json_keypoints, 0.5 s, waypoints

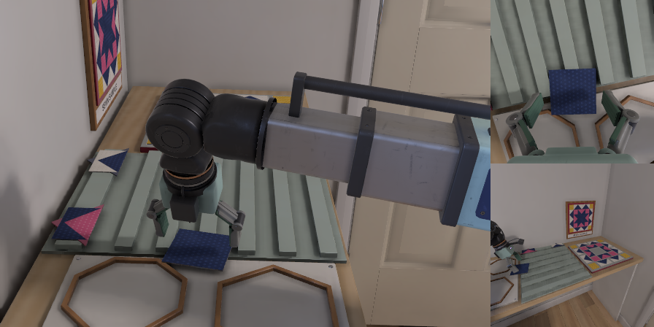R 644 215 41, 18 -30 -94, -87 -49 -1, 96. Base. Camera 141 730 510, 57 -70 -44, -76 -65 4
{"arm": {"points": [622.4, 251.2, 153.5, 694.2, 243.3, 41.6, 593.3, 186.4, 40.8]}, "base": [0.0, 0.0, 0.000]}

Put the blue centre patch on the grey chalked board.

{"arm": {"points": [623.3, 250.8, 132.8, 694.0, 243.6, 20.2, 593.2, 186.6, 20.0]}}
